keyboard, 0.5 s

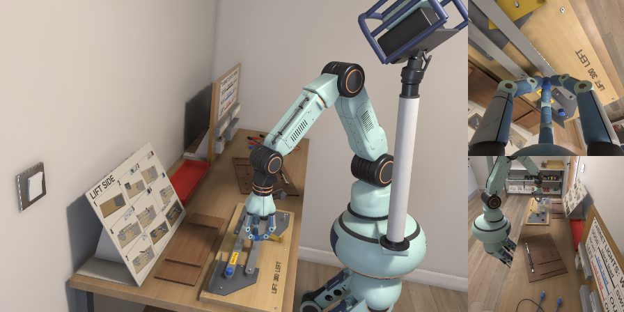R 133 691 1073, 0 100 0, 14 0 -99, 14, tips 0 -15 146, 14 8 146, -13 8 146. Base. Camera 784, 3 38 93, 100 -9 0

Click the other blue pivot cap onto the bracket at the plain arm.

> a16 f18 s89 x14
